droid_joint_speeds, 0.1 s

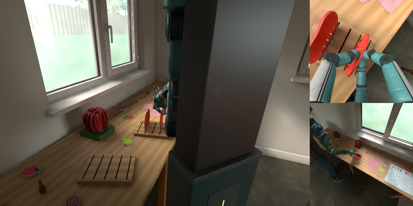R joints 28 -4 118 38 -81 90, 450 -130 904, 43 -28 -86, -56 -83 -1, 0, tips 0 -11 152, 6 3 151, -5 3 151. Torso joints 735. Base. Camera -399 313 1353, 84 -39 -38, -41 -91 1

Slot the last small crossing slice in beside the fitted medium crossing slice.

[0.00, 0.22, 0.49, -0.03, -0.57, 0.43, 0.84, 0.000, 0.000, 0.000, 0.000, 0.000, 0.000, 0.000, 0.000, 0.000, 0.000, 0.000, 0.000, 0.00]
